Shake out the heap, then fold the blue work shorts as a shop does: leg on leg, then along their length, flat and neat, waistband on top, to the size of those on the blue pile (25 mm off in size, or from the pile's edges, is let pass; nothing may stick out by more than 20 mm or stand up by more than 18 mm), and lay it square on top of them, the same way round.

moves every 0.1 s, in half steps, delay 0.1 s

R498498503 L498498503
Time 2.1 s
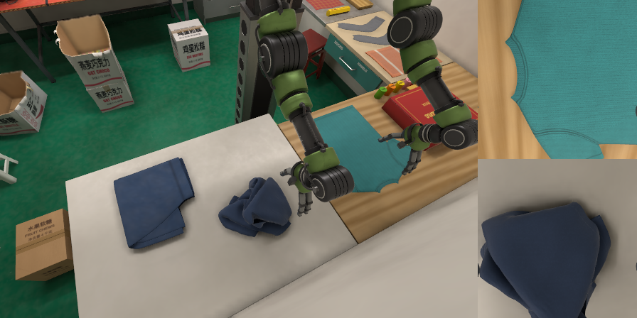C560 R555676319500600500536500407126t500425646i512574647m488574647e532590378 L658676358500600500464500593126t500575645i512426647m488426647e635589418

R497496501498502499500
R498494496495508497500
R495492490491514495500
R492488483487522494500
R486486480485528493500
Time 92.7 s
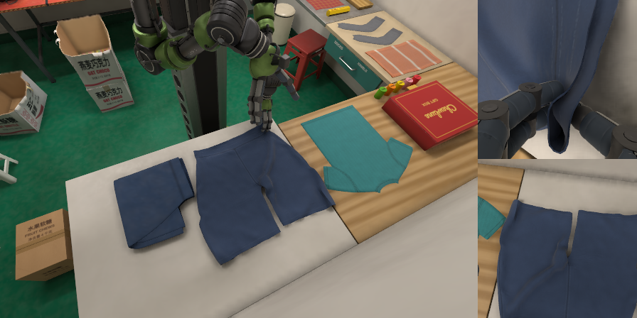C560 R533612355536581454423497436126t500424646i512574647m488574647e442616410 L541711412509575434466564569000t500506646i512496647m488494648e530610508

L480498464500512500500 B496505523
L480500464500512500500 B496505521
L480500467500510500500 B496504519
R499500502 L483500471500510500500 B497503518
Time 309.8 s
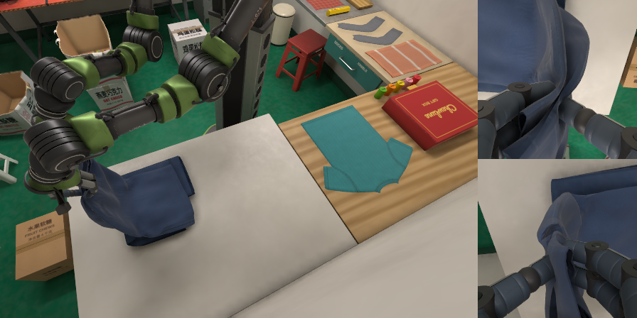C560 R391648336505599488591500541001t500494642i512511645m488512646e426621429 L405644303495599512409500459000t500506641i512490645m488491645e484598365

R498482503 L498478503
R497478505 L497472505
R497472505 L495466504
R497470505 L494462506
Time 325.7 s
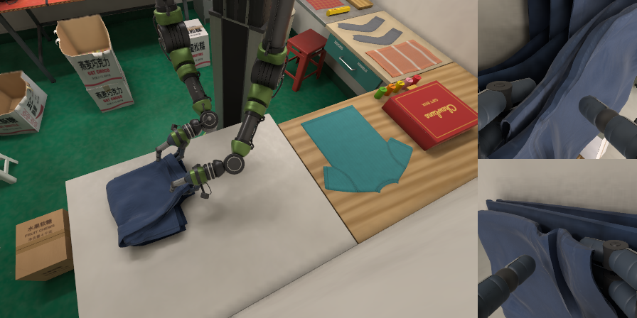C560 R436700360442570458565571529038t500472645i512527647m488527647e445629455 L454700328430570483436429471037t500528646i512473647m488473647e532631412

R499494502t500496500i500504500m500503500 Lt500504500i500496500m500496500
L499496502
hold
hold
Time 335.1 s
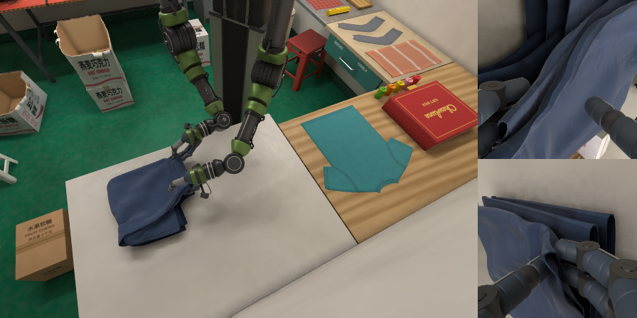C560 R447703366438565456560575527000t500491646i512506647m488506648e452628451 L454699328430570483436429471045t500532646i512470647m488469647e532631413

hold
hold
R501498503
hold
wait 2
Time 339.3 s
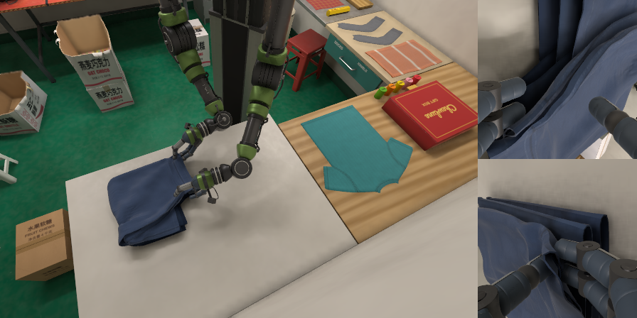C560 R447703366439566457561574528000t500490646i512507647m488507648e451628451 L462699323430570483436429471053t500536646i512466647m488466647e532631410

R496494500t500498500i500503499m500503499 L540492484t500504500i500496500m500496500
Rt500492500i500509500m500509499 L537486485t500503500i500497500m500496500
R497496501t500495500i500506500m500506499 L534482486t500504500i500496500m500496500
Rt500491500i500509500m500509500 L522480490501500498500
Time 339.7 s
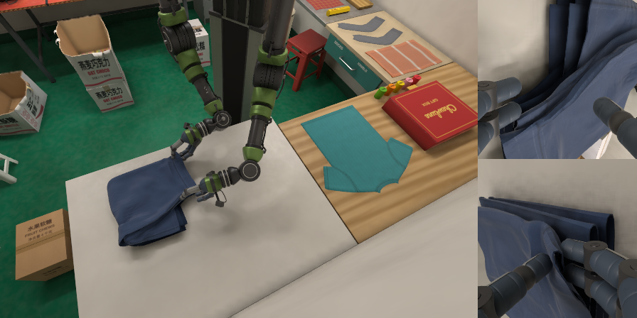C560 R446702365439566457561574528012t500485646i512514647m488514646e451628452 L469697320430570483436429471061t500540646i512462647m488461647e533631409

R497494501t500496500i500504500m500504500 L512482496502500497500t500504500i500496500m500496500
R499494502t500494500i500506500m500506500 L504478498501500494500
L502474497502500492500t500504500i500496500m500496500
R502494504t500495500i500506500m500505500 L500470496502500492500m500497500
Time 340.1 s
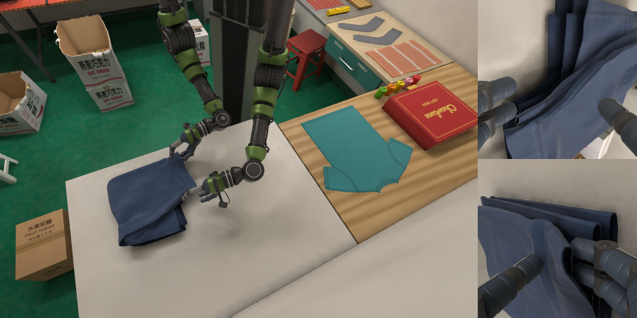C560 R446702365439566457561574528025t500478646i512520647m488520646e450628452 L470694319432572484434431470068t500543646i512458647m488458647e533631411

R504494505i500504500 L500468496503500490500t500504500i500496500m500496500
R508494507t500495500i500505500m500505500 L500466496503498490500t500504500i500496500m500496500
R514494508 L500466496503498490500t500504500i500496500m500496500
R519494511t500495500i500505500m500505500 L501466494502498489500t500504500i500495500m500495500
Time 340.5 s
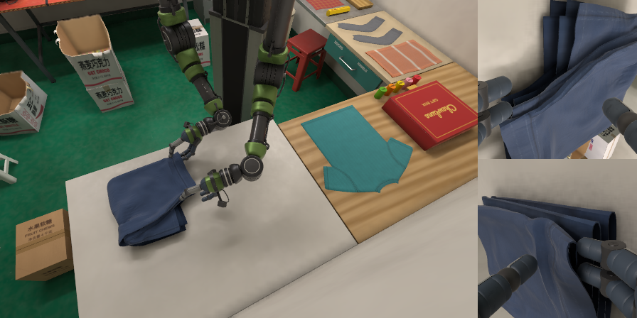C560 R447701366439566457561574528035t500473646i512525647m488525646e450628453 L471689318436576486431435468077t500548646i512454647m488454647e533631412

R522492514m500504500 L500464493502500489500t500504500i500495500
R522488514t500495500i500505500m500505500 L500464493503500490500t500505500i500495500m500495500
R524484515 L499464495503500490500t500504500i500496500m500496500
R520476512t500495500i500505500m500505500 L495468492505498489500t500504500i500496500m500496500
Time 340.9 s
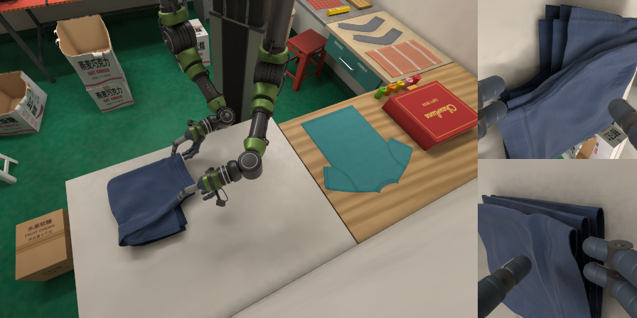C560 R451699368439566457561574528045t500468646i512530647m488530647e451628453 L471683316441580487427440467087t500553646i512449647m488449647e533631412

R517470510 L491472492503498488500t500503500i500496500m500496500
R508470507501500498500t500496500i500504500m500505500 L486476489503500488500
R502474504502500497500i500503500m500503500 L481480489502500489500
L486486492
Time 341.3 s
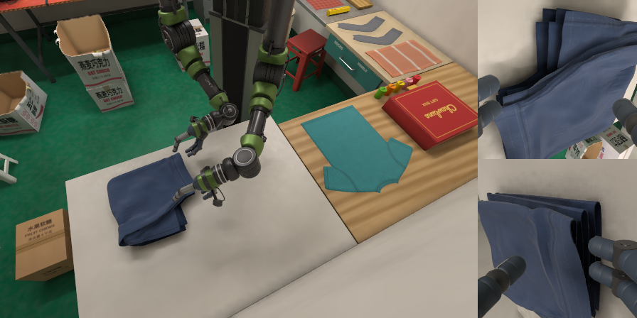C560 R453695369439567457561574528053t500464646i512534647m488535646e449629456 L469679314447584488423446465093t500555646i512445647m488445647e533631410

L492492498500500496500
R499496502
hold
hold
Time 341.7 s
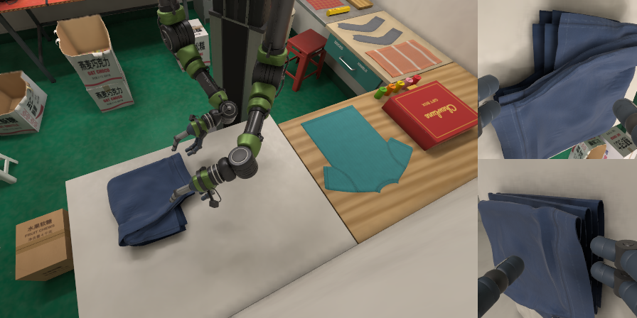C560 R453694369440568458562573529054t500464646i512535647m488535646e449629457 L468679313448585488422448465093t500555646i512445647m488445647e532631409

hold
R496486502500500496500t500496500i500504500m500504500 L492492498500500496500t500502500i500499500m500499500
R495472501503502490500 L486486492502498492500t500503500i500497500m500497500
R490458501506502487500t500493500i500507500m500507500 L480480488502498489500
R490452501507502485500t500497500i500504500m500504500 L480480488503498488500t500503500i500497500m500497500
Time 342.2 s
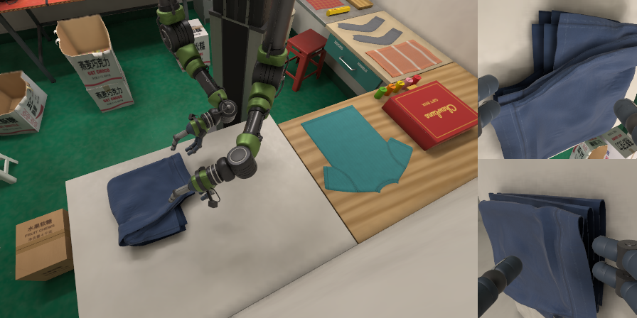C560 R453691369442570459564571529060t500461646i512538647m488538646e446630459 L467678313450586489421450464096t500557646i512443647m488444647e532630408

R490450501509500485500t500492500i500508500m500508500 L480480488503500488500
R488448500508500484500t500496500i500504500m500504500 L480480488503500488500t500503500i500498500m500498500
R482454496509500485500t500492500i500507500m500508500 L481480486503500488500
R474460493509502485500t500496500i500504500m500504500 L480480488503498488500t500503499i500497499m500497499
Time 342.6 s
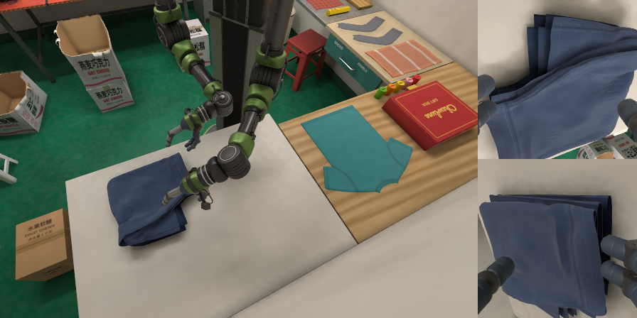C560 R451683369448577463571563532074t500454646i512545647m488545647e443631463 L464675310457590490418456463102t500560646i512441647m488441647e530630403

R469468490509502485500t500494500i500506500m500506500 L480480488503498488500
R464472490509502485500 L480480488503500488500t500503500i500497500m500497500
R462474489509502485500t500495500i500506500m500505500 L480480488503500488500m500498500
R462472489509500485500t500496500m500504500 L480480488503500488500t500502500i500498500m500497500
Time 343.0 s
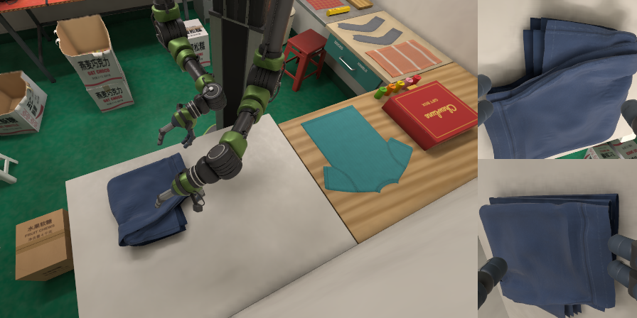C560 R446678367455584468576554535085t500448646i512550647m488550647e441631465 L461672307463593492415463462108t500563645i512438646m488438647e527629399

R462472489509500485500t500495500i500505500m500505500 L480480488503498488500
R462472489509500485500t500496500i500504500m500505500 L481480486500498488500t500502500i500498500m500498500
R462474489511502486500t500496500i500504500m500505500 L480480488501500487500i500498500
R463472487511502486500t500496500i500505500m500505500 L480480488503500488500t500503500i500497500m500498500
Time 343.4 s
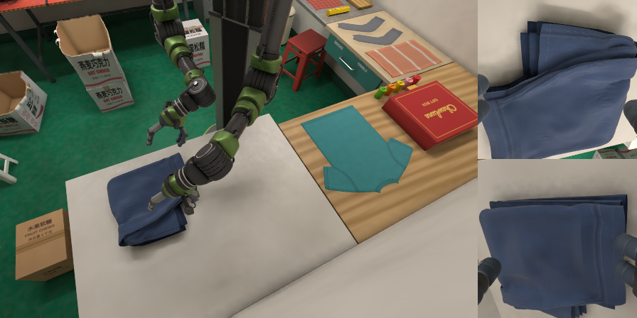C560 R440674365463589473581545538096t500443646i512556647m488556647e440631465 L457669305470595493413470461112t500565645i512436646m488436647e524628394

R463472487511502486500t500496500 L480480488503500488500m500498500
R463472487509502485500t500495500i500505500m500504500 L480480488503498488500t500502500i500498500m500497500
R462474489509502485500m500503500 L480480488503500488500
R462474489509500485500t500495500i500505500m500505500 L480480488503500488500t500502500i500498500m500498500
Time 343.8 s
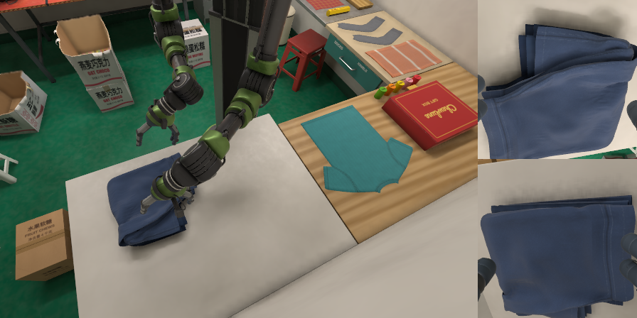C560 R434670362471594480585535540106t500438646i512561647m488561647e440631462 L454666302477597495411477460118t500568645i512433646m488433647e520626389

R462474489509500485500 L480480488503500488500
R462474489509500485500t500496500i500504500m500505500 L481480489502498489500t500502500i500497500m500498500
R462474489509502485500 L481480486502498489500
R462472489511502486500t500496500i500504500m500504500 L480480488503500488500t500502500i500498500m500498500
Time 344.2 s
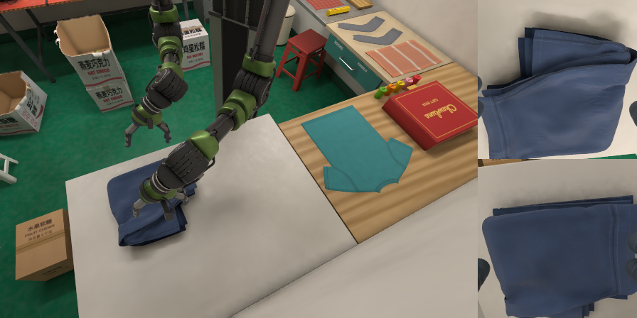C560 R428666360480597486588524541116t500433646i512566647m488566647e439630459 L451663300484599496410484460122t500570645i512430646m488431647e516623384

R462472489511502486500 L480480488503500488500t500502500
R462474489511502486500t500496500i500504500m500504500 L481480489503500488500t500503500i500498500m500498500
R463474487509502485500 L481482489503500488500
R463474487509500485500t500496500i500504500m500504500 L480480488503500488500t500502500i500498500m500498500
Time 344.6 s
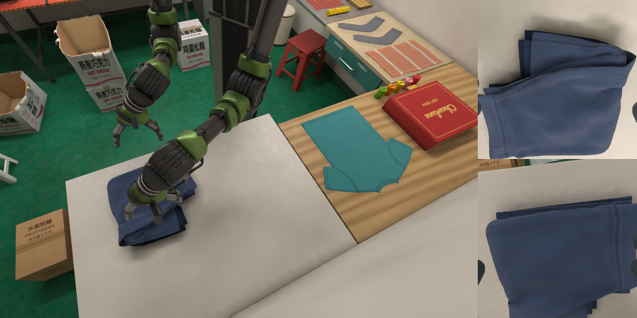C560 R422661358489599492590514541125t500429646i512570647m488570647e438629452 L448660297491600498409491459126t500573645i512428646m488428646e511620379

R465474488509500485500m500502500 L481482489502498489500
R469478490508500486500m500502500 L484482488501498491500t500501500i500499500m500499500
R474482493507502488500t500499500 L486486492501498491500m500499500
R482486496 L490488494
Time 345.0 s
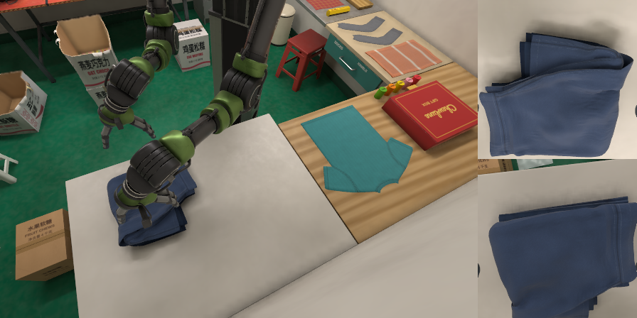C560 R416658355497600498591503542126t500425646i512574647m488574647e436628446 L445657295497600499409497458126t500575645i512426646m488426646e507617375

R489490498503500495500 L495492497500500496500
hold
hold
L501498503
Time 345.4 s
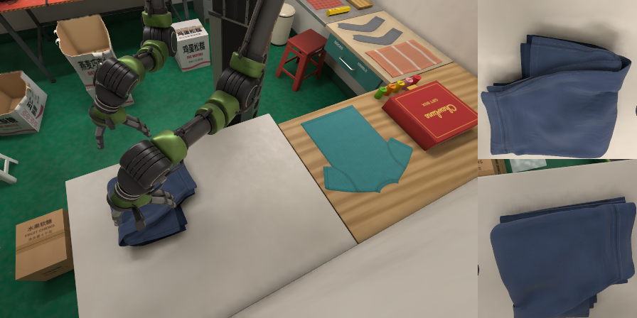C560 R414656355500600500591500542126t500425646i512574647m488574647e436627444 L444656294500600500409500458126t500575645i512426646m488426646e506615373

hold
hold
R507502504500500504500t500503501i500498501m500498501 L505502508499500502500t500499500m500501500
R514506508499500506500t500508503i500495502m500494502 L510506511499500506500t500498501i500502501
R523514512495500511500t500503501i500499501m500498501 L519512519498500511500t500495502i500505502m500504502
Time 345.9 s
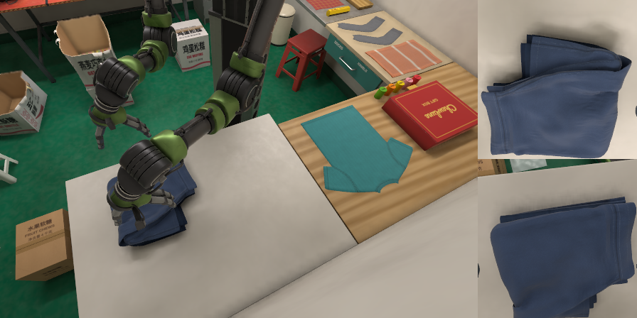C560 R415657355499600500591501542126t500427647i512572648m488572647e436628445 L444657295499600500409499458126t500574645i512426646m488427646e507616374

R530518516494500513500t500509503i500493502m500493502 L525516525499502513500t500496500i500504500m500504500
R538524518492500516500t500499498i500500499m500500499 L530520532500502516500t500495502i500505502m500505502
R543526522491500518500t500504498i500494498m500494499 L533522534499502518500t500486504i500510503m500511503
R545530523491500518500t500498497i500496498m500500498 L535526535497500520500t500498499i500503499m500503499
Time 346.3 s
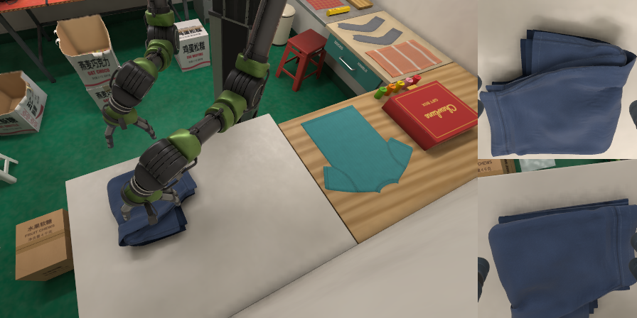C560 R420660358490599496590511541119t500432647i512568648m488568648e438629451 L448660299490600499409491459118t500567648i512433648m488432648e513621381

R546530521490500520500t500504499m500495499 L535526535497500520500t500494501i500505501m500504501
R545530523491500518500i500497499 L534526537499500521500t500506497i500496498m500496498
R546530521490500520500t500504500i500496500m500496500 L535526535499502521500t500501498i500501499m500501499
R546530521491500518500t500504500i500496500m500496500 L534526537499502521500i500500498m500500498
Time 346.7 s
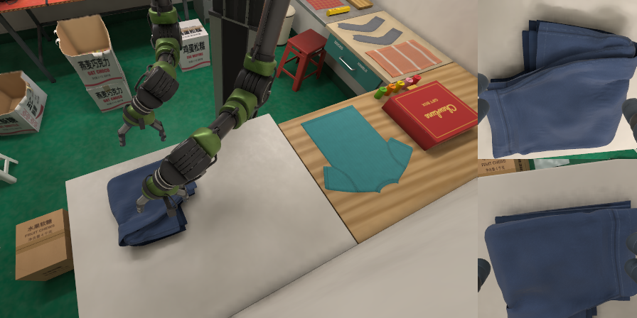C560 R427665361479597490589523540110t500436646i512562647m488563647e440630457 L454664305479598498411479460114t500566647i512435648m488434648e520626390

R544530520490500520500t500508500i500496500m500496500 L535526535497502520500t500498499i500502499m500502499
R543530522493500519500t500504500i500496500m500496500 L534526537497500520500t500496499i500503499m500503499
R545530523490500520500t500507500i500496500m500493500 L535526535497500520500t500496500i500504500m500504500
R546530521491500518500t500504500i500496500m500496500 L535526535497500520500t500495500i500505500m500504500
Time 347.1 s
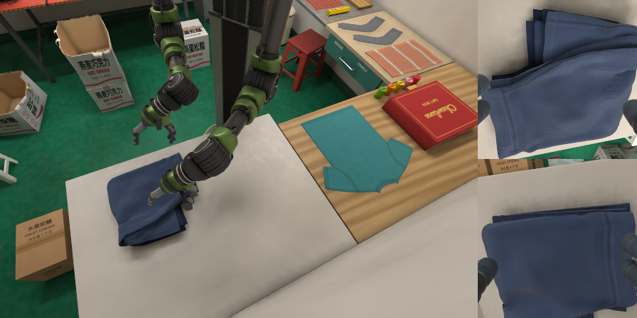C560 R435670364468594485585535539099t500442646i512558647m488558647e441630461 L459669311467594497414469460106t500562645i512439647m488439647e526629399

R546530521491500518500t500507500i500492500m500493500 L533526534499502521500t500495500i500505500m500505500
R544530520491500518500t500504500i500496500m500496500 L532526536499502521500t500495500i500505500m500505500
R543530522492500521500t500504500i500493500m500492500 L532526536499502521500t500495500i500505500m500505500
R541532521493500519500t500504500m500496500 L530528535499500518500t500496500i500504500m500505500
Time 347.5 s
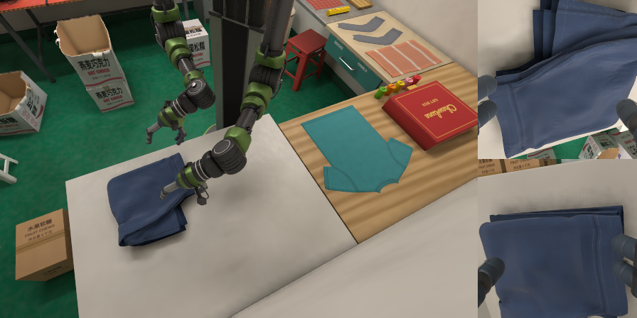C560 R442676367458588480580547537087t500448646i512552647m488551647e442630462 L464673316456590496418458462095t500557646i512445647m488444647e531630407

R538532518491500518500m500496500 L527526533500500516500t500494501i500505501m500505501
R529532513492500516500t500504500i500495500m500496500 L519526530499502513500t500497500i500503500m500503500
R522532511493500515500t500504500i500495500m500496500 L511526528500502512500t500494500i500505500m500504500
R516532508493500515500t500504500i500495500m500496500 L505526526498502511500t500487500i500510500m500510500
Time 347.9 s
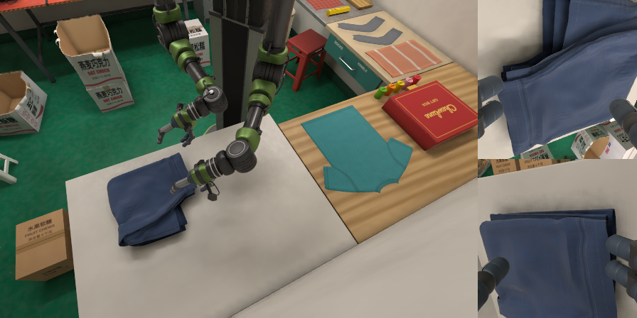C560 R447681369449582477575557534077t500452646i512546647m488546647e444630460 L468678321449586496421451462085t500552646i512449647m488448647e533631413

R515534507494500513500t500504500i500495500m500495500 L503528525499502509500t500499500i500501500m500501500
R515534507493500515500t500504500i500495500m500495500 L503526525499502509500t500495500i500504500m500505500
R515534507494500513500t500504500i500495500m500495500 L504524524499502509500t500504500i500499500m500499500
R515532507493500515500t500505500i500496500m500495500 L503526525501502510500
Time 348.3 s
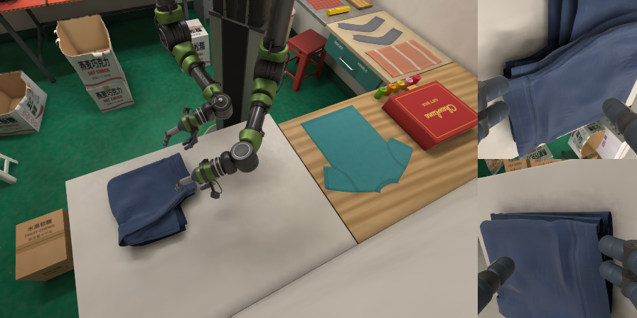C560 R450687370442577474570564532067t500457646i512540647m488541647e447630458 L468682325444583496424447463075t500546646i512454647m488453647e534631416

R515534507493500515500t500505500i500496500m500495500 L503526525501502510500t500501500i500500499m500501500
R515532507493500515500t500505500i500497500 L502526524501502510500i500501500m500501500
R515534507494500513500t500506499i500495499m500495499 L502524524498502511500t500498500i500502500m500502500
R515534507494500513500t500503500i500497500m500497500 L503526525499502509500t500496499i500504500m500503499
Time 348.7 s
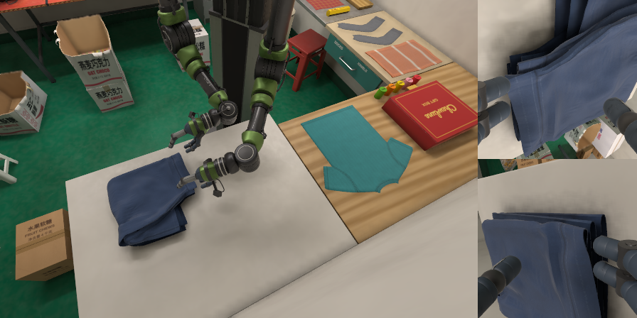C560 R452692371435570471564571529057t500463646i512536647m488536647e451628453 L469687329439579497427442464076t500547646i512454647m488454647e534631418

R513532506494500513500t500506499i500495499m500495499 L503526525499502509500t500498500i500502500m500503500
R505528503494500510500t500511498i500491499m500491499 L503526525499502509500t500496500i500504500m500503500
R496522500495500509500t500502500i500498500m500498500 L503524525501502510500t500492500i500507500m500507500
R488520497t500498501i500501501m500501501 L503526525501502510500t500498500i500502500m500502500
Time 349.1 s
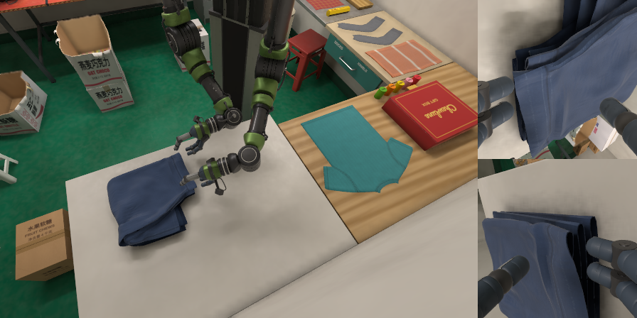C560 R453697371431565468559576527041t500471644i512529646m488529646e456626448 L469691333435576497429438465067t500542646i512459647m488458647e535631420

R486518496497500505500i500503501m500503501 L502524524499502509500t500494500i500505500m500505500
R486518496 L503524523499502509500t500502500i500498500m500499500
R488516497498500503500 L502522520499502509500i500499500
R490512497498500503500 L501518517m500499500
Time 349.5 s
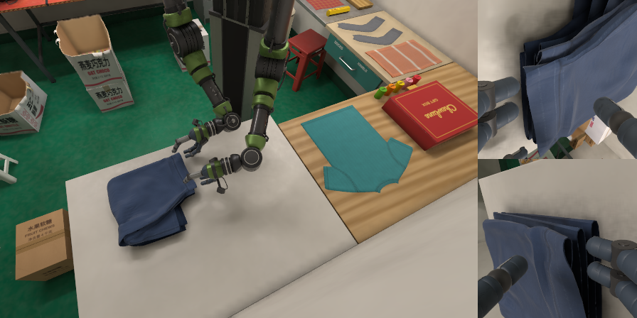C560 R451700370429563468557578526048t500466646i512532647m488532647e458625445 L469696336431572498432435466063t500540646i512460647m488460647e535631420

R491510499 L501512514500502504500
L501508510
hold
hold
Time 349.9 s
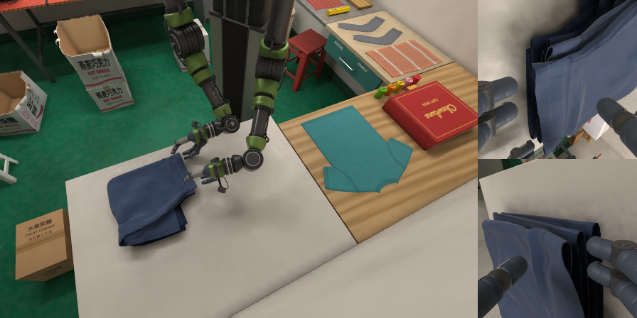C560 R450702369428562467556579525048t500466646i512532647m488532647e459624443 L470698338429571499434433466064t500542646i512460647m488460647e535631420

hold
hold
L499498502
hold
L497498501
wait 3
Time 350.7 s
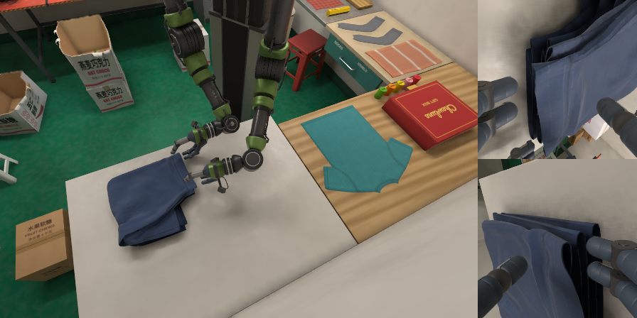C560 R450702370428562467556579525048t500466646i512532647m488532647e459624443 L469698338429571499433433467064t500542646i512460647m488460647e535631420

R494500499
R489500495
R483498494
R481496493
R483492494
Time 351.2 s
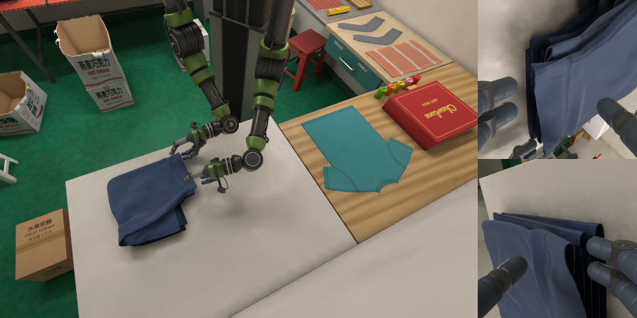C560 R448702368428562467556579525048t500466646i512532647m488532647e458625443 L469698338429571499433433467064t500542646i512460647m488460647e535631420

R486490496
R486490496
R484492495
R483494494
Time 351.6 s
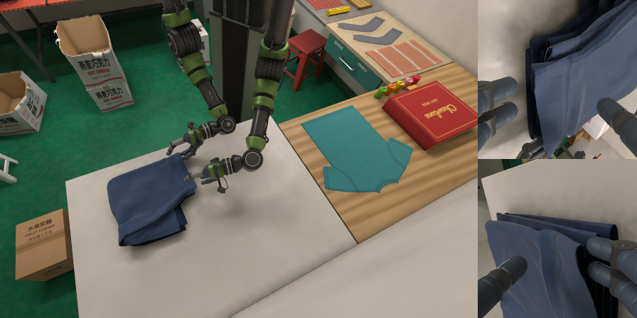C560 R445701367428562467556579525049t500466646i512532647m488532647e456625444 L469698338429571499433433467064t500542646i512460647m488460647e535631420

R481496493
R481498493
R483498494
R488500497
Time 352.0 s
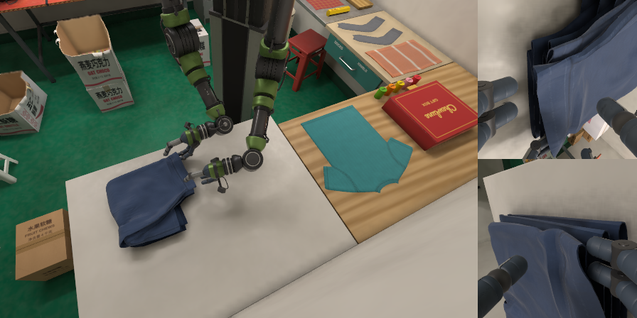C560 R443700366429562467556579525048t500466646i512532647m488532646e455626445 L469698338429571499433433467064t500542646i512460647m488460647e535631420

hold
hold
hold
R497500501504500493500t500502499i500499500m500499500
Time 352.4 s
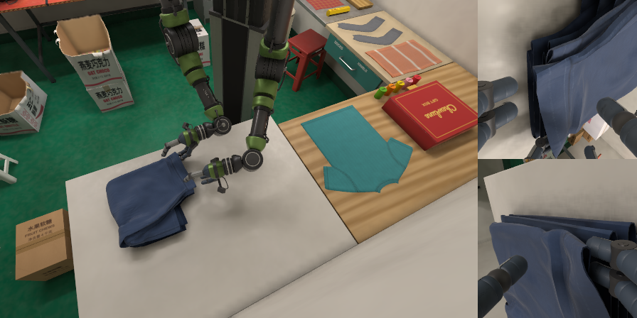C560 R442700365429562467556579525048t500466646i512531646m488531646e454626445 L469698338429571499433433467064t500542646i512460647m488460647e535631420

R494498499508500484500t500501500i500500501m500500501
R492500498512500472500t500505499i500497500m500497500
R489500498514500466500t500509498i500493499m500493499
R491502499516500463500t500517496i500487497m500487497 L500498504
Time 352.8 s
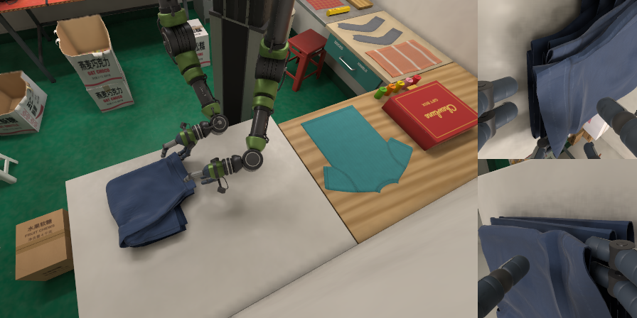C560 R441701365437572472566569530041t500471645i512529647m488529647e450628450 L469698338429571499433433467064t500542646i512460647m488460647e535631420

R491502499516500463500t500517495i500486496m500486496
R496504500514500466500t500499501i500500501m500500501
R499504502511500474500t500500502i500498501m500498501
R503504502509500482500t500492504i500505503m500505503
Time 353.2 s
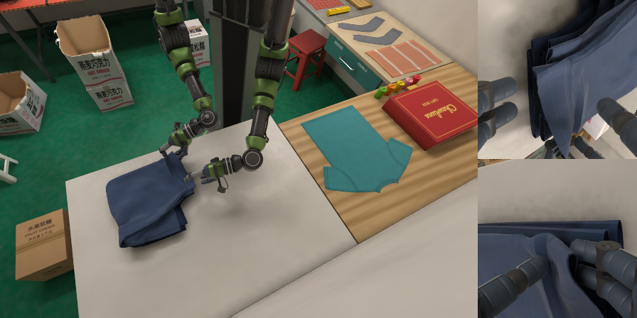C560 R440702365453586479578552535024t500480643i512521646m488521646e445629454 L469698338429571499433433467064t500542646i512460647m488460647e535631420

R505504503t500501501i500499500m500499500
R505504503t500500501i500499501m500499501
R506502506499500502500t500505499i500496499m500495499
R508502507497500505500t500502500i500498500m500498500
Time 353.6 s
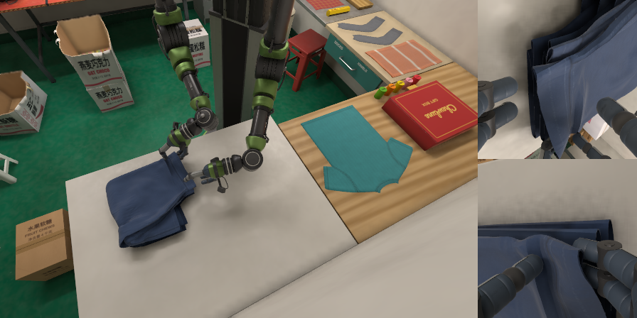C560 R441702365456588481580548536023t500480645i512520646m488520646e445629454 L469698338429571499433433467064t500542646i512460647m488460647e535631420

R509502505495500509500t500504499i500497499m500497499
R510502506493500512500t500512496i500490497m500490497 L499498502
R510502506493500515500t500503501i500496501m500496501
R510502506491500518500t500501502
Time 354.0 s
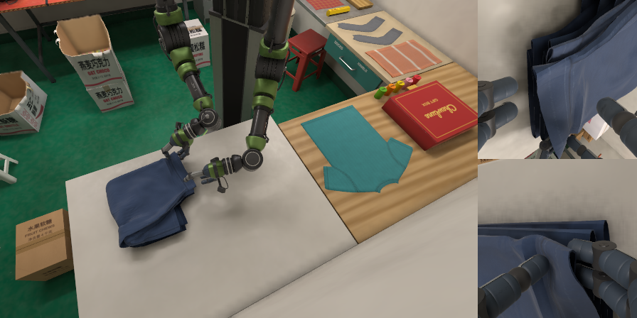C560 R442703366451584478577554535008t500488643i512513645m488513645e447629453 L469697338430571499433433467064t500542646i512460647m488460647e535631420

R512502507492500521500t500499503i500499502m500499502
R512502507492500521500t500503501i500496500m500495500
R512502507490500520500t500505500i500495500m500494500
R509500505493500515500t500506500i500495500m500494500
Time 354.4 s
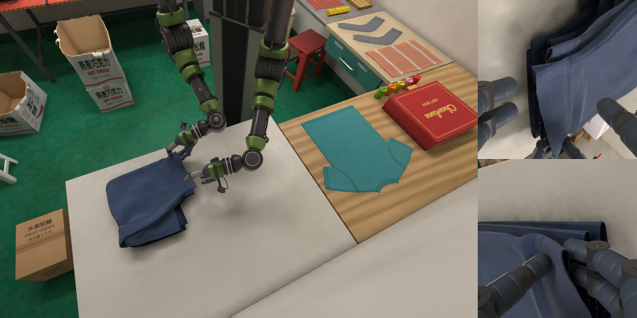C560 R444703366441577474570564532006t500488646i512512647m488511647e450628450 L469697338429571499433433467064t500542646i512460647m488460647e535631420

Rt500506500i500495500m500494500
Rt500506499i500494499m500493499
Rt500503499i500493499m500492499
Ri500493499m500492498
Ri500493499m500497498
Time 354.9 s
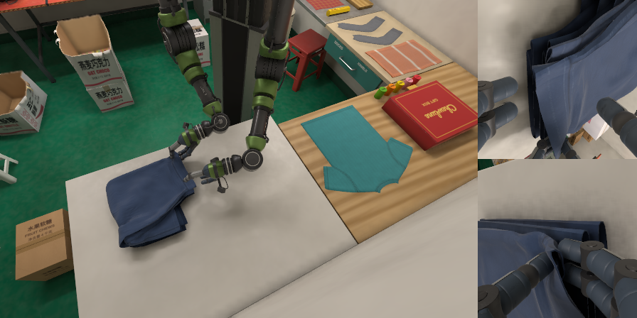C560 R445703367439574473567567531003t500489647i512508648m488508648e451627449 L469697338429571499433433467064t500542646i512460647m488460647e535631420

Ri500492499
Rt500515493i500490495m500489495
Rt500525486i500482490m500479490
Rt500534478i500475484m500471485
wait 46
R501496503498498499500 L500500504i500499500m500499500
R504494505497498501500 L500502507t500501500i500498500
